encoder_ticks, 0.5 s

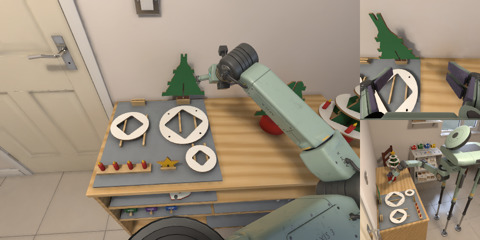R joints 77 84 -69 115 -114 73 36, 803 -165 223, 73 0 -68, 1 -100 0, 116. Torso joints 603. Base. Head -3 46. Camera 237 -4 594, 70 -3 -72, -5 -100 0
2928,3005,1262,3362,750,2877,2458,116,603,0,0,2048,2015,2569

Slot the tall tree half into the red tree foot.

2762,3028,1224,3323,648,2888,2594,116,603,0,0,2048,2015,2569
